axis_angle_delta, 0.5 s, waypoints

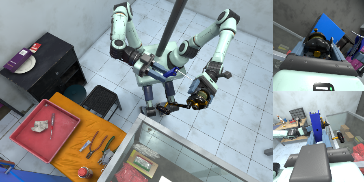R 281 -185 559, 69 71 -11, 72 -70 -1, 26. L 390 -64 512, 65 -74 19, -74 -54 41, 76. Camera 632 -415 1158, -45 15 -88, 24 97 4

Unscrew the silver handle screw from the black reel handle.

right position: -0.9 0.3 2.7; rotation: 0.94 0.34 0.03 23.2; gripper: 0.0
left position: -0.9 0.2 0.7; rotation: 0.08 -0.71 -0.70 10.7; gripper: 3.7
